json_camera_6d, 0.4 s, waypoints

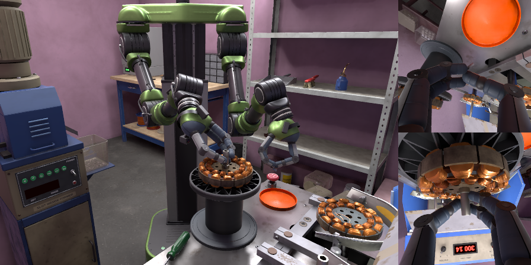R 62 59 676, 62 74 -26, 62 -26 74, 7, tips 0 -13 145, 12 14 147, -12 9 147. L 215 103 804, -31 94 -15, 94 27 -21, 0, tips 0 5 128, 12 -5 131, -12 -4 129. Camera 480, 0 -94 -33
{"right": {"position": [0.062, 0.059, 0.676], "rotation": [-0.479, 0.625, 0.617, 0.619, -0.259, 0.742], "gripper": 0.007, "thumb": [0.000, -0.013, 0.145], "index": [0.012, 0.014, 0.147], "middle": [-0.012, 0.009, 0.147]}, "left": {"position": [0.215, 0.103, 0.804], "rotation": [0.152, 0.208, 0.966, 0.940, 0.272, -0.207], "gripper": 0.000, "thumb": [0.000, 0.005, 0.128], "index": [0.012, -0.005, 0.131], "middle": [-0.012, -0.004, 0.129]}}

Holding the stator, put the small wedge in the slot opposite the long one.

{"right": {"position": [0.062, 0.059, 0.676], "rotation": [-0.479, 0.626, 0.616, 0.617, -0.258, 0.743], "gripper": 0.000, "thumb": [0.000, -0.007, 0.143], "index": [0.012, 0.006, 0.144], "middle": [-0.012, 0.007, 0.146]}, "left": {"position": [0.233, 0.159, 0.824], "rotation": [0.283, -0.152, 0.947, 0.954, 0.145, -0.262], "gripper": 0.000, "thumb": [0.000, 0.004, 0.127], "index": [0.012, -0.002, 0.129], "middle": [-0.012, -0.004, 0.129]}}
